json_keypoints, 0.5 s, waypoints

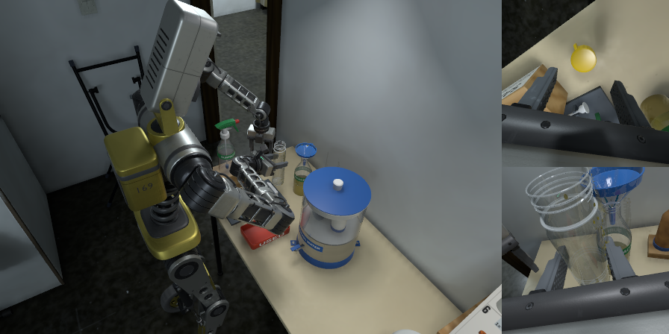R 475 68 185, 93 12 -34, 12 -99 -1, 47. L 482 228 112, 0 0 -100, 71 -70 0, 72. Base. Camera -144 -829 1151, 35 65 -68, 87 -48 -1
{"right": {"points": [362.6, 53.4, 226.0, 470.4, 100.8, 185.4, 478.7, 34.2, 184.9]}, "left": {"points": [481.7, 229.0, 231.7, 514.2, 196.1, 111.8, 448.8, 260.8, 111.6]}, "base": [0.0, 0.0, 0.000]}

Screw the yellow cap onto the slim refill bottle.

{"right": {"points": [362.3, 53.5, 225.9, 470.6, 96.5, 185.2, 477.8, 39.1, 184.5]}, "left": {"points": [480.6, 230.7, 195.9, 513.6, 197.8, 76.1, 448.0, 262.4, 75.7]}, "base": [0.1, 0.0, 0.000]}
